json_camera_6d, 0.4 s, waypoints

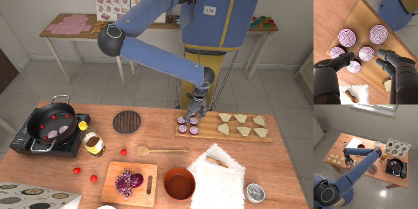R 228 84 1112, 2 65 76, 85 -42 33, 62, tips 0 -43 176, 15 41 178, -15 41 178. Base. Camera 970, -3 -64 -77
{"arm": {"position": [0.228, 0.084, 1.112], "rotation": [-0.533, -0.640, 0.554, 0.846, -0.418, 0.331], "gripper": 0.062, "thumb": [0.000, -0.043, 0.176], "index": [0.015, 0.041, 0.178], "middle": [-0.015, 0.041, 0.178]}, "base": [0.000, 0.000, 0.000]}

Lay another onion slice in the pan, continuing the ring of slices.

{"arm": {"position": [0.229, 0.095, 1.127], "rotation": [-0.530, -0.640, 0.557, 0.848, -0.416, 0.330], "gripper": 0.062, "thumb": [0.000, -0.043, 0.176], "index": [0.015, 0.042, 0.178], "middle": [-0.015, 0.041, 0.178]}, "base": [0.000, 0.000, 0.000]}
